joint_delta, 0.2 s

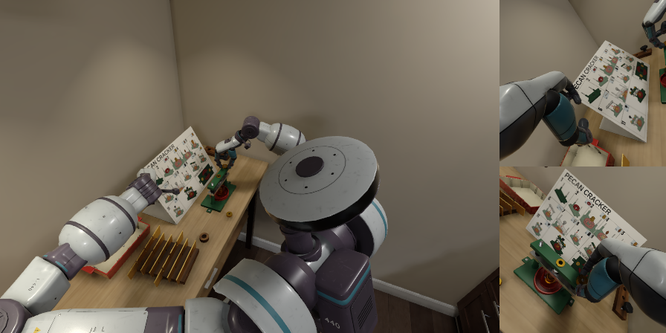R joints 75 62 -40 108 77 -70 -1, 719 -317 158, 0 0 -100, 80 59 0, 9, tips 21 37 153, 23 79 155, 9 54 89. L joints 119 52 -92 123 43 -56 59, 731 80 233, 33 -7 -94, -84 43 -32, 23, tips 24 -28 133, 25 -89 136, 9 -54 93. Torso joints 454. Base. Camera -61 406 1011, 51 -59 -63, -73 -68 6

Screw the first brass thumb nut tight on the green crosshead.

R498502498521445495597491t504528491i505473490m500500496 L500500500500500500500499t500500500i500499500m500500500 B500500500
